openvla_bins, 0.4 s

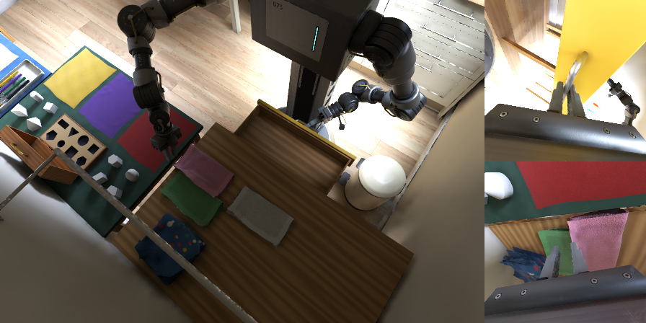R -283 -23 1166, 3 71 71, 60 -58 55, 22. L 310 -165 1382, -83 49 26, -32 -3 -95, 10. Base. Camera 1949, -8 -37 -93

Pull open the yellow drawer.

128 128 128 128 128 128 51 133 121 130 128 128 128 0 128 128 128
